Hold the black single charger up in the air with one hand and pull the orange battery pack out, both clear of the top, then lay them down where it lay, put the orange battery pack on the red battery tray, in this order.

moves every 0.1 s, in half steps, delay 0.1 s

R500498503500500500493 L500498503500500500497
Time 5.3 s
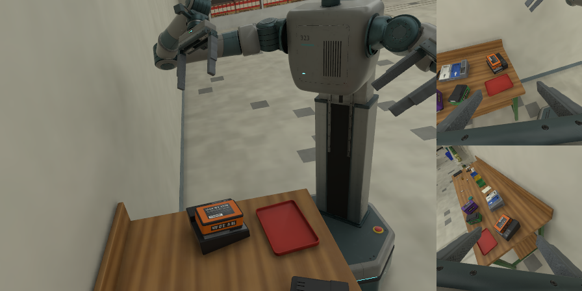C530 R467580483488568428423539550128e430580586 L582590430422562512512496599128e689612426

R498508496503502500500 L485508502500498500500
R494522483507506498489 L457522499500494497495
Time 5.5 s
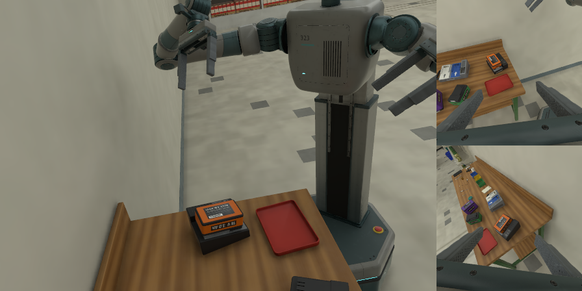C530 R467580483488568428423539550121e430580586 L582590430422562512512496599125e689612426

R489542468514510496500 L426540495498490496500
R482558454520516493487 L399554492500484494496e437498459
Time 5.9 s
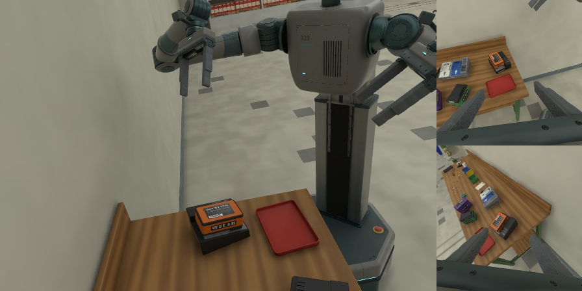C530 R465587478486574434427537557097e430582580 L571596429424564507506496600116e686611423

R477580439527522494500 L371566491497482494500e362548453
R477580439528522493490 L369566492497480494496
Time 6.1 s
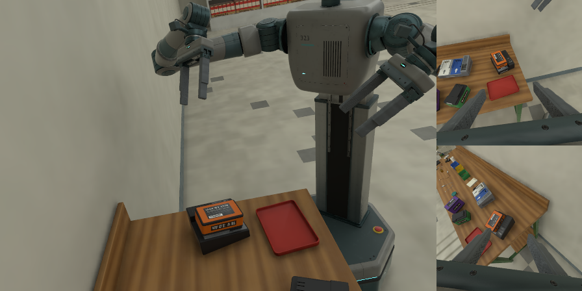C530 R463593473484579441431534563085e431583573 L560602428425566504501496600111e677613418

R477580439527522494500 L371566493497480494500
R477580439525522493493 L371566493500480494500
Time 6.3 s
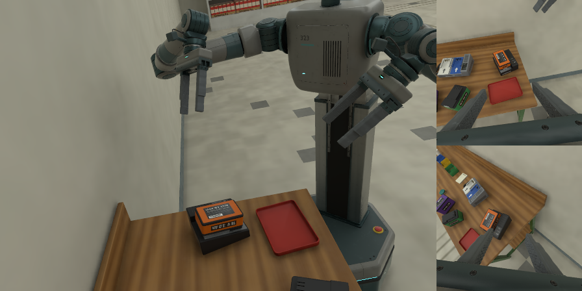C530 R461600468482584448435530570075e432584566 L550608427426567499496497600107e665617415

R480580439525520493500e523508418 L371566493500480494500
R480580439525520493495e522494425 L371568491500480494496
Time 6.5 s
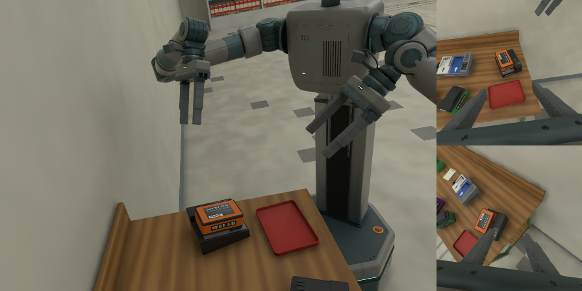C530 R459606463481588455440526576068e433585559 L540613426427568496491497600107e654621413

R479578437527520494500e526494421 L371568491497480494500
R479578437525520493500e530502419 L371568491497480494500
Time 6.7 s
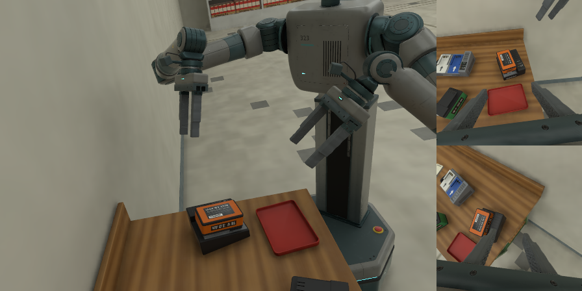C530 R458613457481591463445521581063e435586553 L529619426429570492486497599103e642625413

R479576437525520493500e537512412 L372568492497482494500
R479578437524520495500e540516415 L372568492498482493500
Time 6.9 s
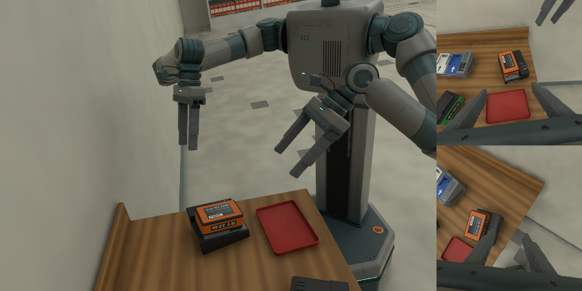C530 R456619452481594471450516585063e437585547 L519624425430571488481498598103e632629414

R480576439524520495500e545516411 L372568492498482493500
R482572440522520496500e548512414 L372566492498482493500
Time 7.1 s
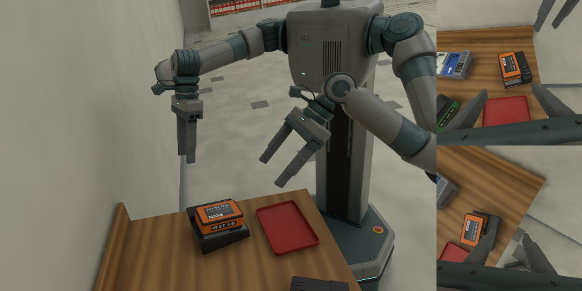C530 R454626447482596479455511589063e440586540 L509630424433572485476498597103e622632416

R485562448520518496500 L384562494498482496500
R487552458517514496500 L399554495498484496500
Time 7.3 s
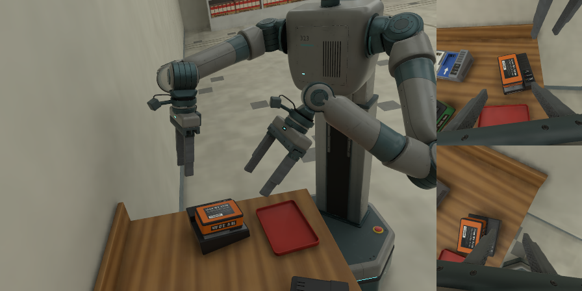C530 R452632442483598487460505592063e444587533 L499635423435574481471499596103e612634419

R492536471 L428538496
R495518485506504500500
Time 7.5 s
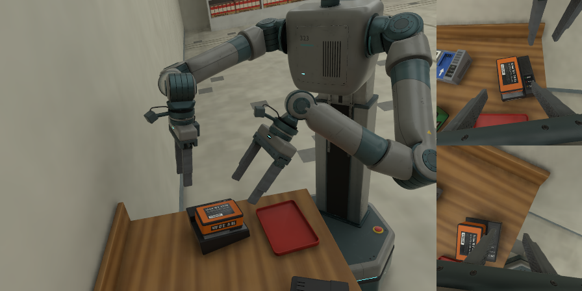C530 R451636439484598493464501593063e447588527 L491640423437575478467500595103e604635422

L483506501
L497500500499498501500
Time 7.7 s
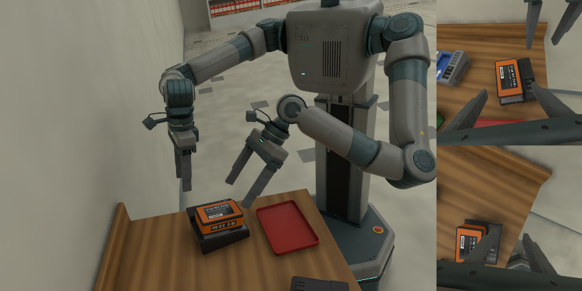C530 R450638437484599494465500594063e449588524 L487642422438575477466500594103e600635423

hold
hold
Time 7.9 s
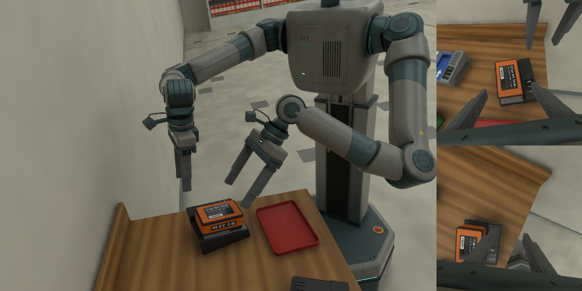C530 R450638437483598494465499594063e449588524 L487642422437574477466500594103e600636423

hold
L500498503
hold
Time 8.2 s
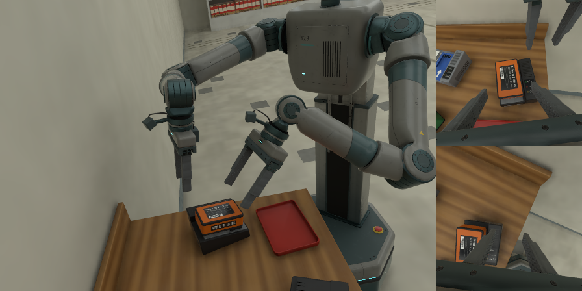C530 R450638437483598494465500594063e449588524 L487642422437574477465500594103e600636423

R503496503 L502496504
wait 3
R502512483 L496508499
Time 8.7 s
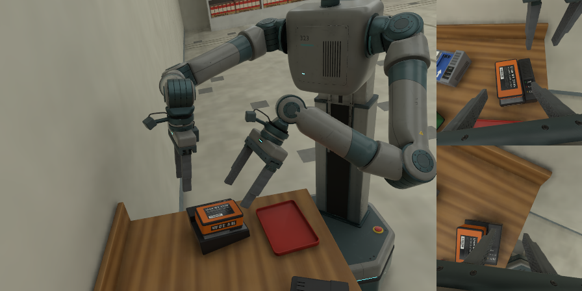C530 R451638437483598494465500594063e449588524 L487642423437574477465500594103e600636423

R501530463499500499500 L488518495
R502548445 L478530491
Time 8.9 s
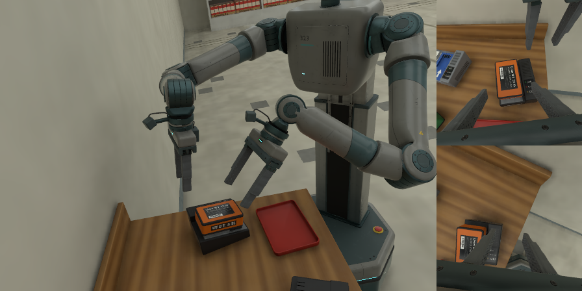C530 R450638437483598494465500594063e450588524 L487642422437574477465500594103e600636424

R500558438 L474536487
R498560449 L473536489
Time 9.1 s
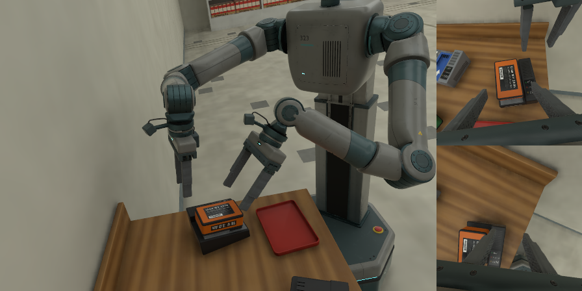C530 R450641433484599494465500594063e452589520 L485644422437574477465500594103e600636424

R497560468 L474534490
R495556485 L478528494
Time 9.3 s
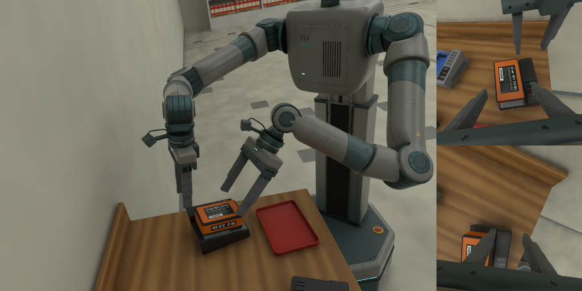C530 R450647428484599494465500594063e456591516 L483647421437574477465500594103e599637425

R495552493 L480526495
R496544499 L481522494
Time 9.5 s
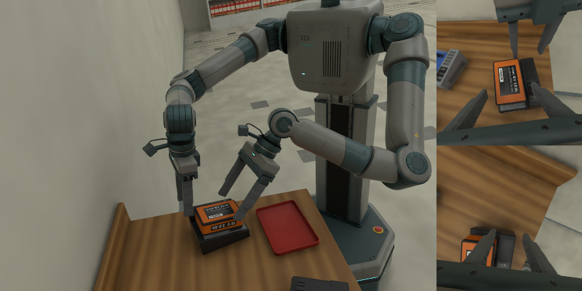C530 R450651426484599494465500594063e457593515 L481650420437574477465500594103e598638426

R501536501 L481522494
R503528503 L481520494
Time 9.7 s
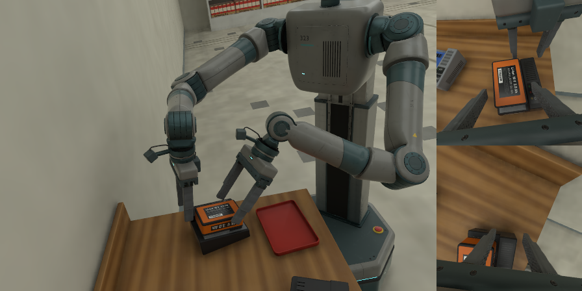C530 R449655426484599494465500594063e458595515 L479652419437574477465500594103e597639427

R503522503 L484520497
L489512498
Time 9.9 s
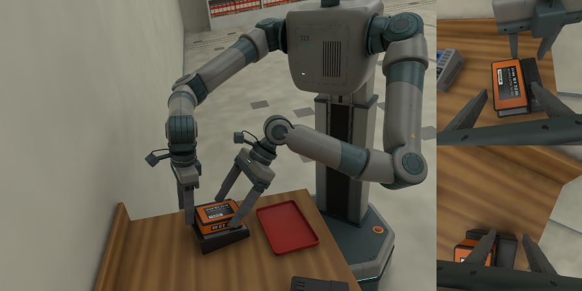C530 R449658425484599494465500594063e458597515 L477654419437574477465500594103e597639427

R503506503
hold
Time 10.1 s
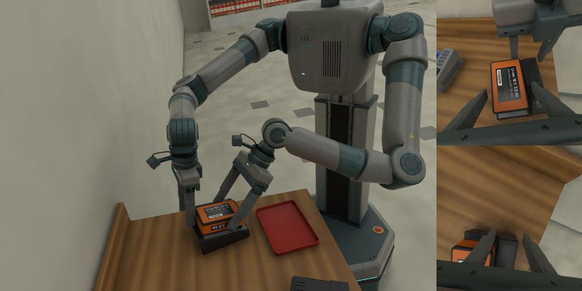C530 R449660426484599494465500594063e458598515 L476655418437574477465500594103e596639428

hold
R503498503500500500460 L501498501500500500460
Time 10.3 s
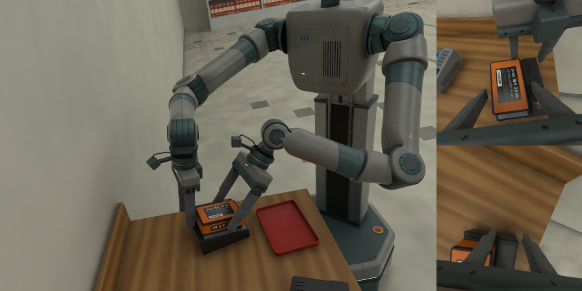C530 R449660426484598494465500594063e458598515 L476656418437574477465500594103e596639428

R503498503500500500460 L501498501500500500460
R500498503500500500460 L501498501500500500460
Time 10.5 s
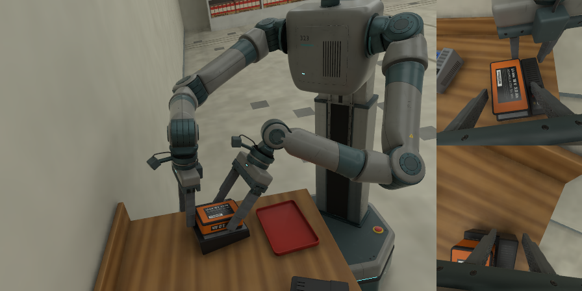C530 R450660425484598493465501594045e458598515 L476656418437574477465500594085e596639428

R500498503500500500490 L501498501500500500490
R500498503500500500490 L501498501500500500490
R500498503500500500490 L501498501500500500490
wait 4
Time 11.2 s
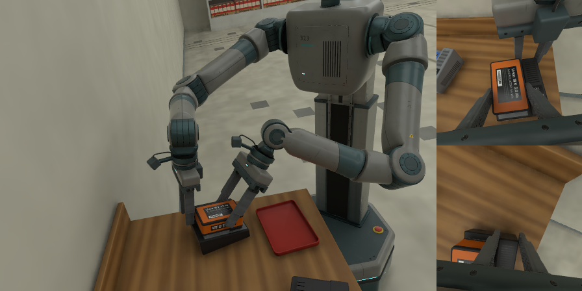C530 R450660426484599494465500594044e458598515 L476656418437574477465500594075e596639428

hold
R500476503 L501474501
R500450503 L501450501
R500422503 L501420501
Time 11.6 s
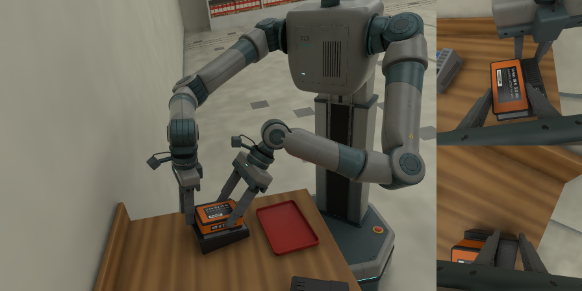C530 R450659426484599494465500594044e458598515 L476655418437574477466500594075e596639428

R502404504 L503402503
R502404504 L503402503
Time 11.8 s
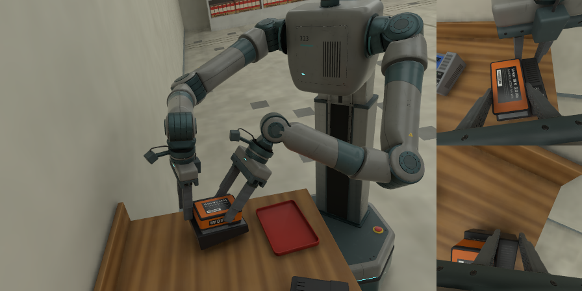C530 R449653425484599494465500594043e458595515 L476649418437574477466500594075e594637426

R502414504 L506410503
R501440501 L516438506
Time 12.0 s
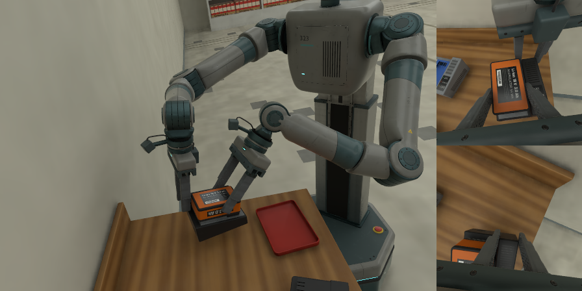C530 R449646426484599494465500594043e457591515 L476641418437574477466500594075e592633425

R501466501 L529466510
L540488515
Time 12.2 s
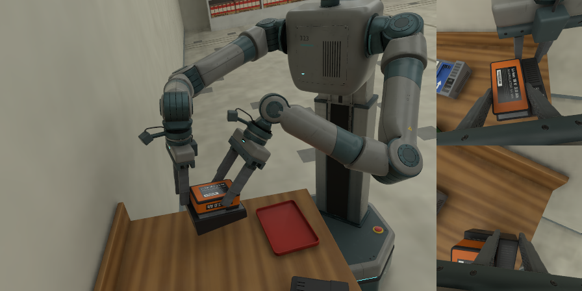C530 R450641426484599494465500594043e457588514 L476637418438574476465500594075e591630423

L548498519
L561504525
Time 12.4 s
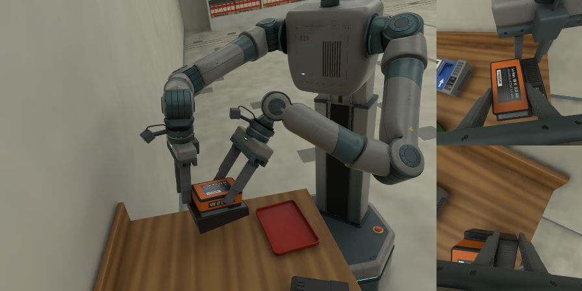C530 R451640425485599494463500593044e457588514 L478636419437574475463500593075e592630423

L568504526500502500500
L574506529
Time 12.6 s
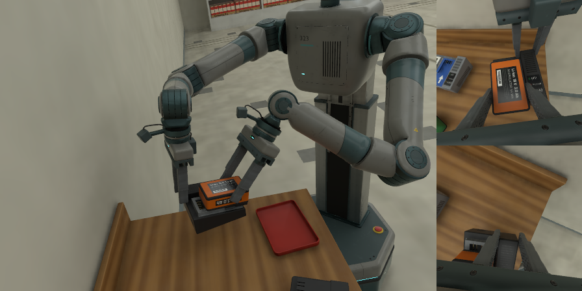C530 R449640426484599494465501594044e457588514 L483637421438575477466500594075e595631423

L579506532
L588502534
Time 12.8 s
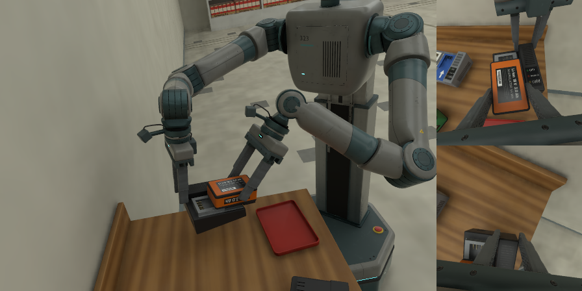C530 R450640425484599494465500594043e457588514 L489638423438575477465500594075e599633422

L594500537e564526501
L588496537
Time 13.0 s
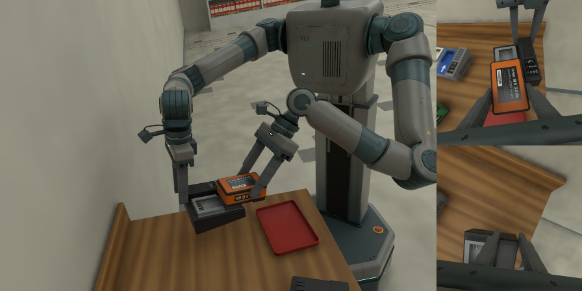C530 R449641426483598494465500594043e457588514 L496639425437574476465500594075e604635422

L577494532
L552494523
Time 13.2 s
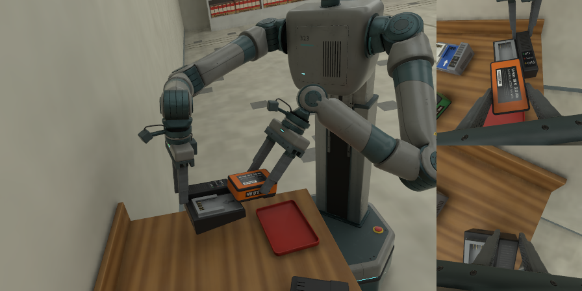C530 R449640426483598494465500594043e457588514 L503639428437574476465500594075e610637422

hold
hold
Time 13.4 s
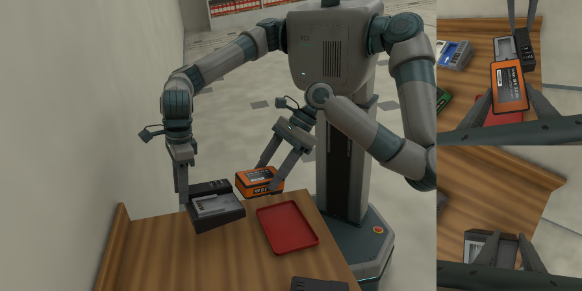C530 R449640426483598494465500594043e457588514 L507639430437574477465500594075e613638422

hold
hold
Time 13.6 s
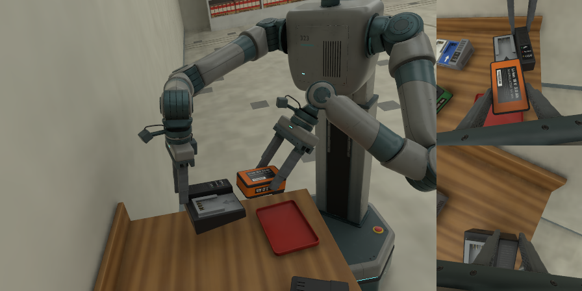C530 R449641425483598494465500594043e457588514 L508639430438575477465500594075e614638422

hold
R504506504 L505496477501502499500
R504518504 L507500447501506496500
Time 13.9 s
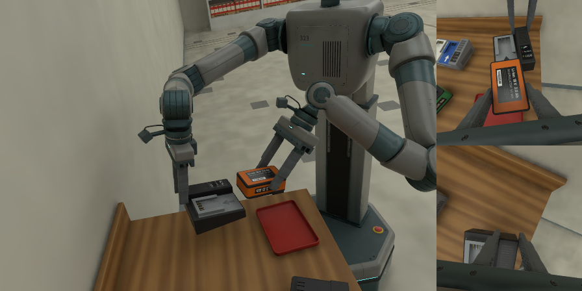C530 R449641425483598494465500594043e457588514 L508639430438575477465500594075e614638422

R504536501 L511506410502510491500
R504544501 L510510388502512491500
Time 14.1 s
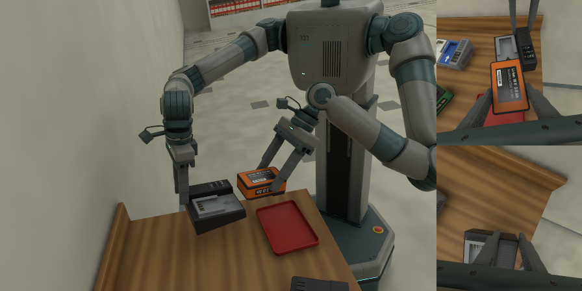C530 R450642426483598494465500594043e457588514 L508639427438576478466500594075e615637421

R504546501500500497500e507522495 L498514374502514489500
R506546503e507522495 L478520375504514487500
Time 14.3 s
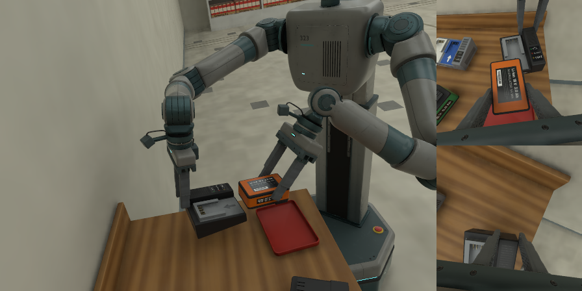C530 R450645425483598494465500594043e457590514 L509640419440578481469500595075e619634418

R504540504e506518497 L447524389502514486500
R503536506 L422532407504514487500
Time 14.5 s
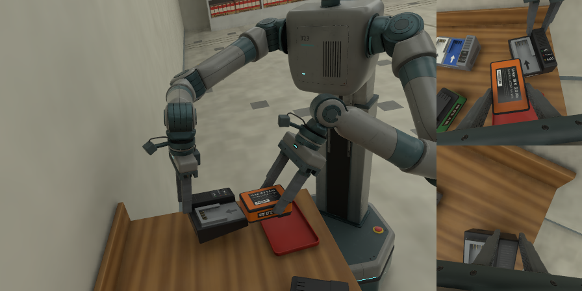C530 R450650425483598494465500594043e458592514 L508642408442580484474500596075e620631416

R502528504 L412544433501512490500
R502522504 L420558451500510492500
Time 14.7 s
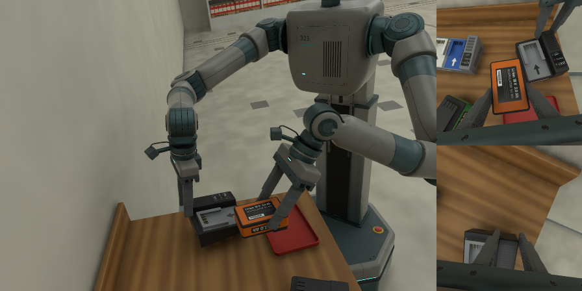C530 R450653425483598494465500594043e458594515 L502645400445583488478499597075e614628415

R503516503 L446572473
R503510503 L473580489
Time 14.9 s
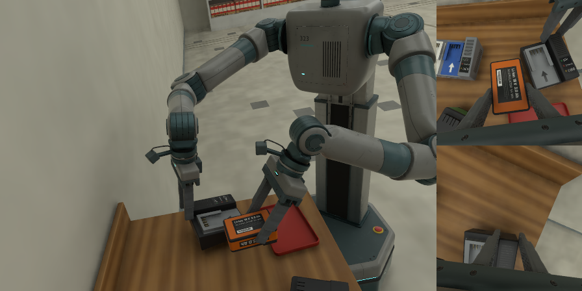C530 R450656425484598494465500594043e458595515 L495649394447585490481499598075e608626415

R503510503 L492572500
R503508503 L499558504
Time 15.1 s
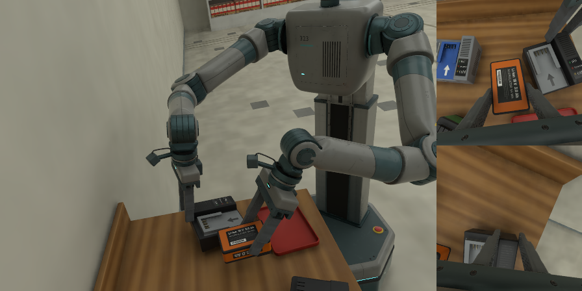C530 R450657425484598494465500594043e458596515 L492656393448585491482500598075e605627417

R503510503 L500542506
R502510504 L500530506
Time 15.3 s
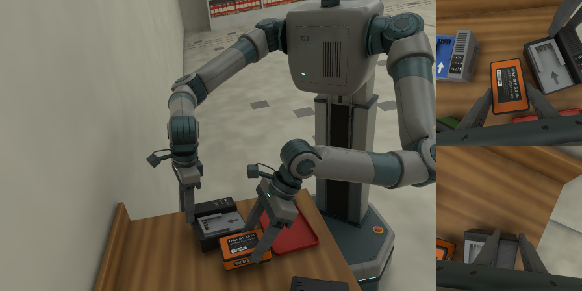C530 R450658425484598494465500594043e458596515 L492662393448585490482500598075e606630418

L502520504
R502504504499500499518 L500510503500500500517
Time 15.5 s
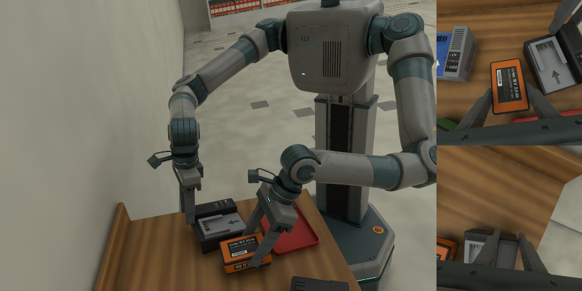C530 R450659425484598494465500594043e458597515 L491665393448585490482500598075e606631419

hold
hold
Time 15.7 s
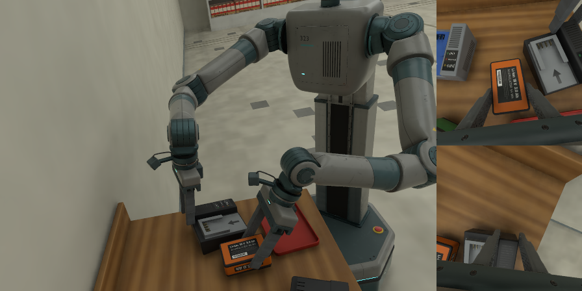C530 R450660425484599494465500594043e458597515 L491666393448585490482500598077e606632419

hold
R501496501
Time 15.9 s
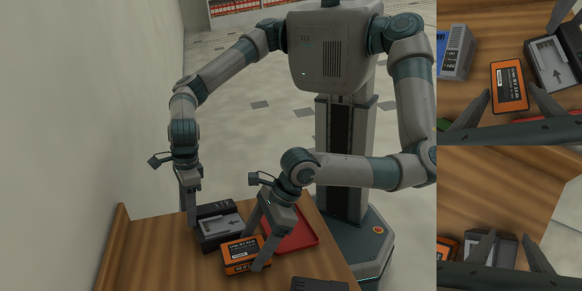C530 R450660425484599493465501594061e458598515 L491666393448585490482500598092e606632419

R504478504
R507458507
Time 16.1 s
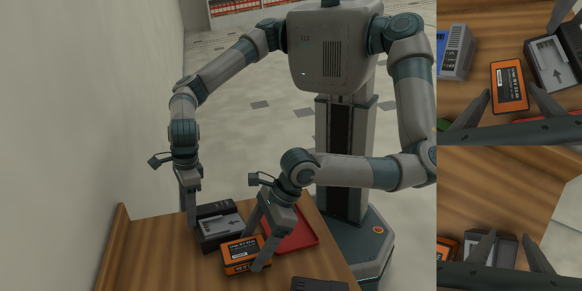C530 R450660425484599493465501594061e458598515 L491666393448585491482500598092e606632419

R511438512
R511428521
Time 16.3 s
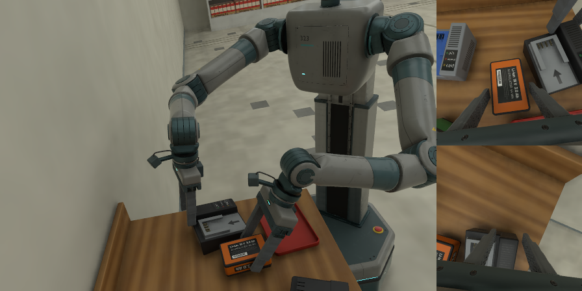C530 R451658425484599493465501594061e458597515 L491667393448585491482500598092e606632419

R509428546
R505432572
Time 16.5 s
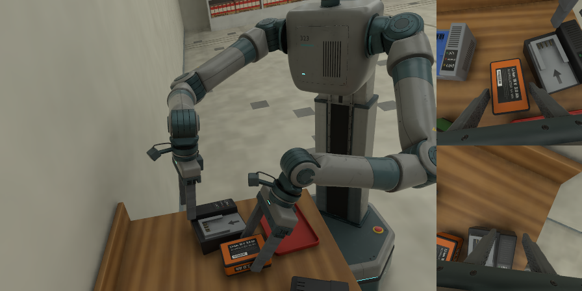C530 R451653427484598493465501594061e456594516 L491666393448585491482500598092e606632419

R502440593
R499444599
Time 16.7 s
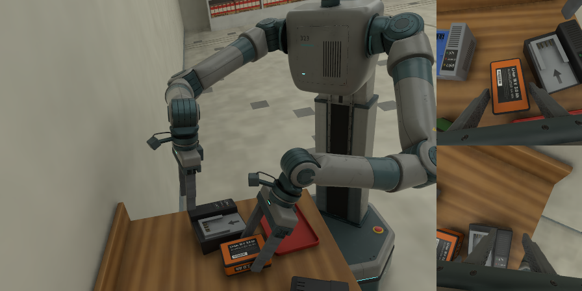C530 R452647431484598493465501594061e453593520 L491667393448585491482500598092e606632419

R499452591
R499460575e464476551
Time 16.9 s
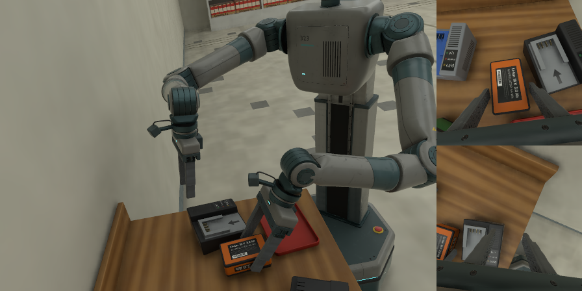C530 R452642438484598493465501594061e449592526 L491666393448585491482500598092e606632419

R500474551e477476531
Re488482516
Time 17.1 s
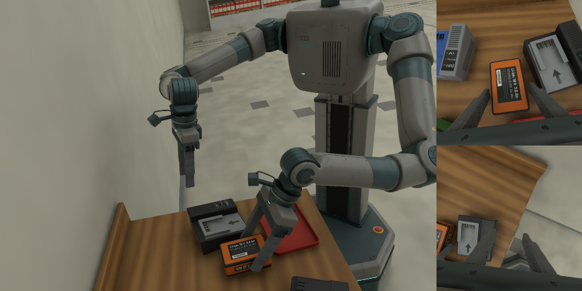C530 R452639445484598492465501594061e445591531 L491666393448585491482500598092e606632419

hold
hold
